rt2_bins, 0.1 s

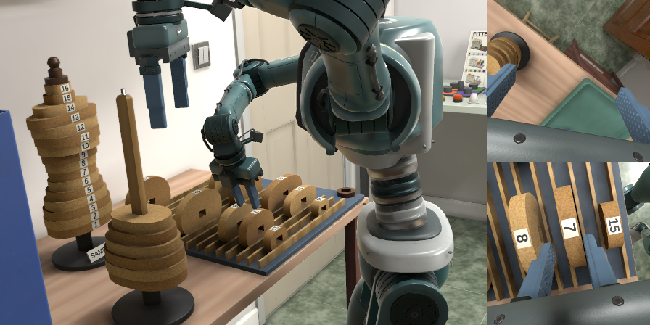R 306 -159 130, -16 -32 -93, -90 44 1, 33. L 316 327 468, 0 0 -100, 0 100 0, 110. Base. Camera 64 1143 654, 18 -94 -31, -98 -16 -8

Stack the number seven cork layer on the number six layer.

0 127 128 126 128 128 128 179 128 128 128 128 128 128 0 128 128 128
